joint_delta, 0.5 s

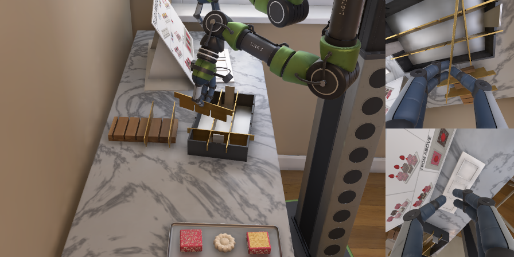R joints 64 -12 120 41 -103 103, 278 -457 1021, 0 0 -100, -91 -42 0, 12, tips 0 -15 145, 12 14 146, -12 14 146. L joints -45 -7 109 -35 -99 -88, 362 9 976, 1 -13 -99, 62 78 -10, 0, tips 0 7 144, 12 -6 146, -12 -6 146. Torso joints 806. Base. Camera 535 1150 1725, -10 -80 -59, -99 13 0

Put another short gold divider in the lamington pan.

R500500500500500500499t500500500i500499500m500499500 L438448526532373733500t500472482i500524487m500523487 B500500500
